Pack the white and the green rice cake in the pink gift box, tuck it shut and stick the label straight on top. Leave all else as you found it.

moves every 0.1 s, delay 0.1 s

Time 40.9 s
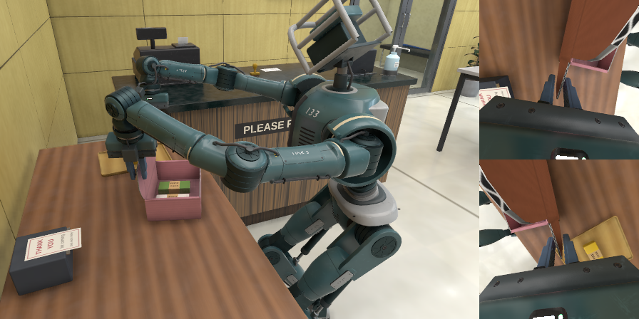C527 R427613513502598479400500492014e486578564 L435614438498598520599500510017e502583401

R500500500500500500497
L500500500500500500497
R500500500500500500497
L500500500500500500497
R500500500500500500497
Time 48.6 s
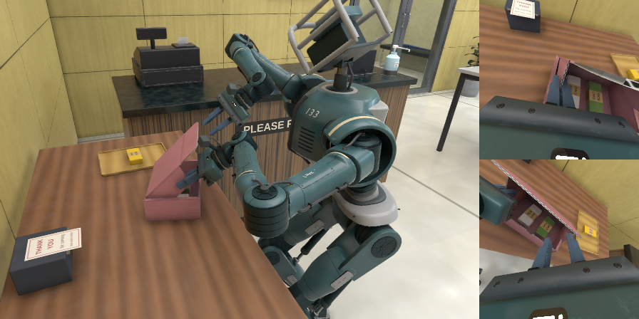C527 R475600493424564489440436549030e499551571 L457628451417555490485495599002e512597383

R500493490515488500492
R498494489515489499500e502490488
R495495488515489499500e502490488
R494495488515488499500
R494495488515488499500
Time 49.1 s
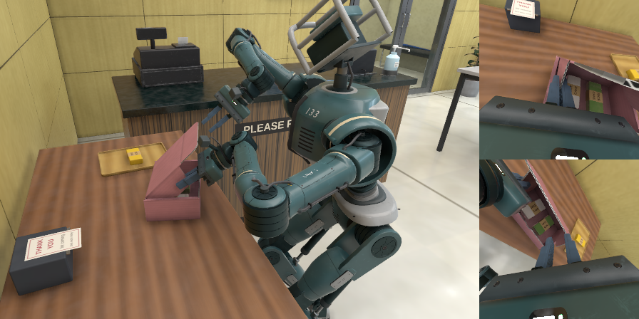C527 R473597487427567492432428515022e500546564 L457628451417555490485495599002e512597383

R495496489513490499500
R496497492510492500500
R497498495506495500500
R499499497503497500500
hold
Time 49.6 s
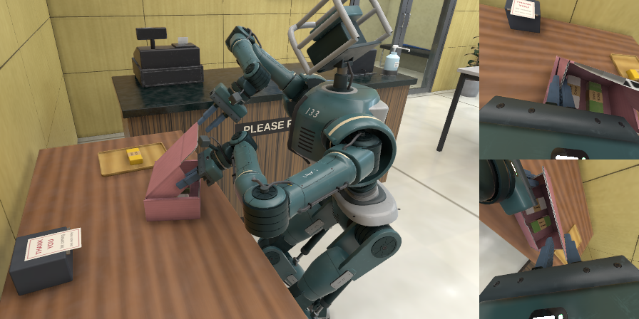C527 R472595483428569493431428494022e500545560 L457628451417555490485495599002e513597383

hold
R500500500500500500500
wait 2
R498502500
R495505499
R492510498500500499500
R490513498
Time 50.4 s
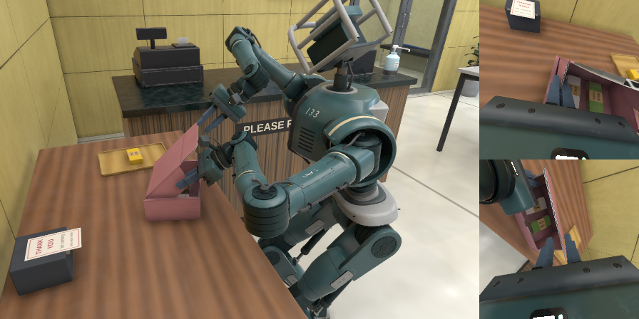C527 R470596483428569493431428494022e499546560 L457628451417555490485495599002e513597383

R489515499
R491514499500500499500
R495510499
R498506499 L500501500500500500528
hold
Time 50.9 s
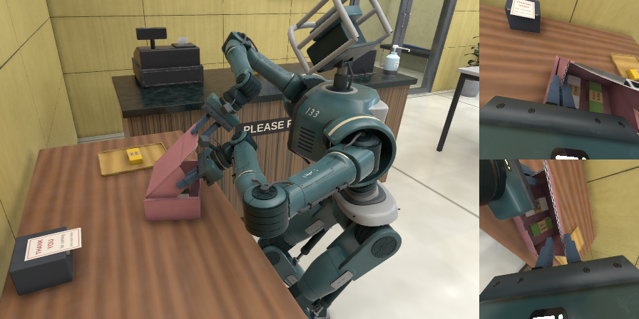C527 R466603482429570493430429493022e496550559 L457628451417555490485495599002e513597383

hold
hold
hold
hold
L500499500
L503497499
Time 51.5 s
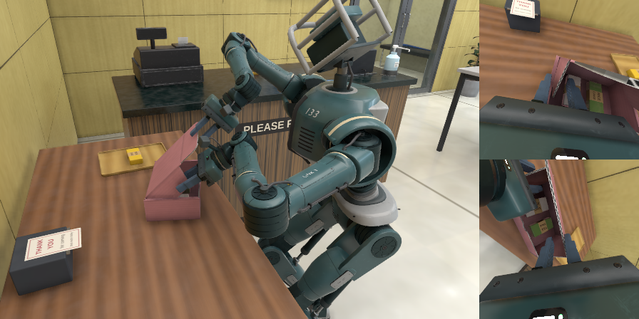C527 R466603482429570493430429493022e496550559 L457628451417555490485495599030e513598383

L507495499499501500500
L513492499497503499500
L519488498496504499500
L520486494496504500500
L517486488497503500500
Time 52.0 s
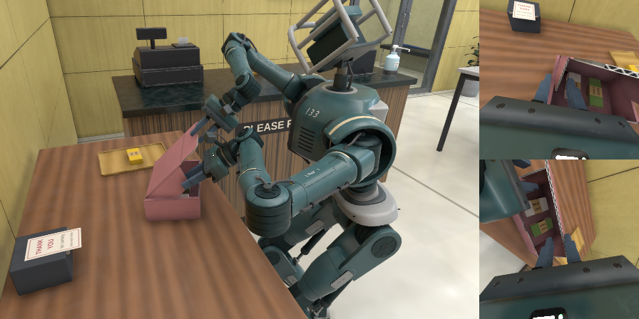C527 R466603482429570493430429493022e496550559 L463624451417555492490499599030e515594380

L508488479498502499500
L499491471499501499500
L492493467
L489495468
L489496475e523495483
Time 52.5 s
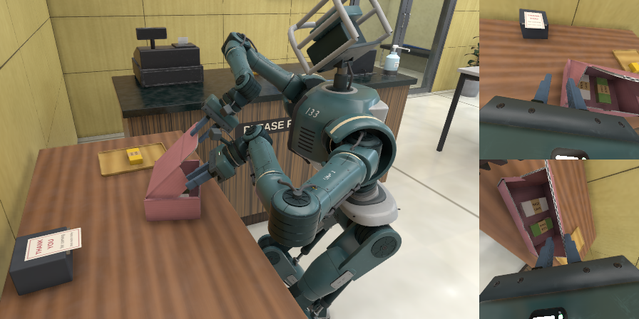C527 R466603482429570493430429493022e496550559 L464618437417555492492502600030e529592367

L492498484
L495499492
hold
L500500500
hold
